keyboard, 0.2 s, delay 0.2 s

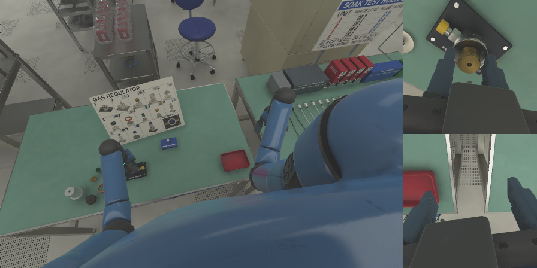R 321 739 453, 0 100 0, 92 0 39, 94. L -356 844 282, 0 100 0, 74 0 67, 38. Base. Camera 916, 0 87 49, 100 0 0

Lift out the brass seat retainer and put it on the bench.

L> e24
